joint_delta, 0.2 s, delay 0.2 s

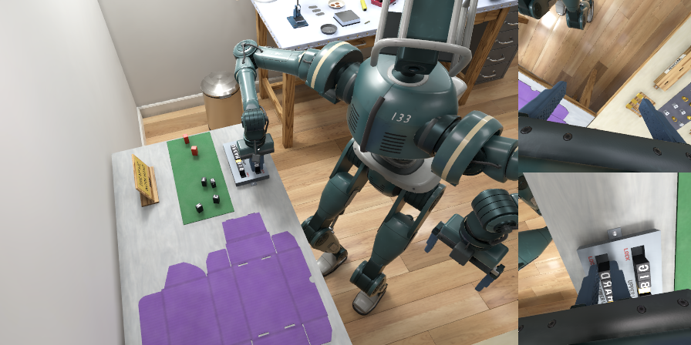R joints 49 76 -63 134 -106 87 -8, 308 -286 33, 0 0 -100, 90 -43 0, 17. L joints 15 109 4 128 117 -94 37, 292 356 241, 0 0 -100, 0 100 0, 110. Torso joints 393. Base. Camera 835 390 1031, -40 -50 -77, -75 66 -4

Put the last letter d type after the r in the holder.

R499501499500499498500515 L500500500500500500500500 B500500500
